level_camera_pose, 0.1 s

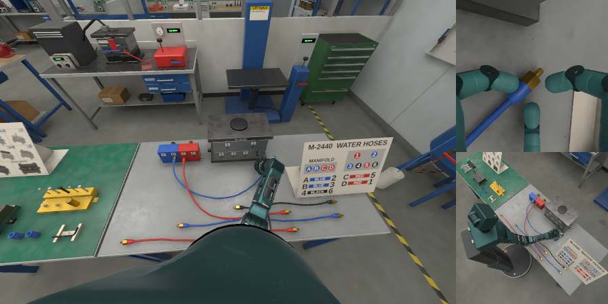R 239 745 485, 45 77 46, 89 -32 -34, 32, tips 0 -24 137, 21 12 136, -21 12 136. Base. Camera 767, 0 78 63, 100 0 0
R560686371545577546589468466032t500500500i500500500m500500500 B500500500

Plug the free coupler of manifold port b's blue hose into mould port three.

R560689372545576546589468466032
